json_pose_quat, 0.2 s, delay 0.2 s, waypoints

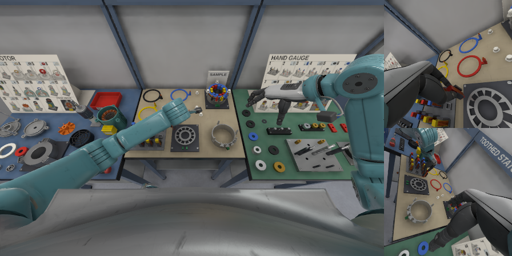R 388 -254 252, 0 0 -100, 71 71 0, 96, tips 15 -12 123, 21 106 124, 4 106 125. L 447 93 106, 0 0 -100, -82 -57 0, 2, tips 15 -34 124, 16 -58 125, 6 -44 68. Base. Camera 110 0 612, 51 0 -86, 0 -100 0
{"right": {"position": [0.388, -0.254, 0.252], "rotation": [0.000, 0.383, 0.924, -0.001], "gripper": 0.096, "thumb": [0.015, -0.012, 0.123], "index": [0.021, 0.106, 0.124], "middle": [0.004, 0.106, 0.125]}, "left": {"position": [0.447, 0.093, 0.106], "rotation": [0.002, 0.886, -0.464, -0.001], "gripper": 0.002, "thumb": [0.015, -0.034, 0.124], "index": [0.016, -0.058, 0.125], "middle": [0.006, -0.044, 0.068]}, "base": [0.000, 0.000, 0.000]}

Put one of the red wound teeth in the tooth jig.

{"right": {"rotation": [0.006, 0.382, 0.924, 0.001]}, "left": {"position": [0.455, 0.073, 0.092], "rotation": [0.002, 0.920, -0.393, -0.002], "gripper": 0.001, "thumb": [0.016, -0.046, 0.121], "index": [0.017, -0.048, 0.122], "middle": [0.006, -0.044, 0.064]}}
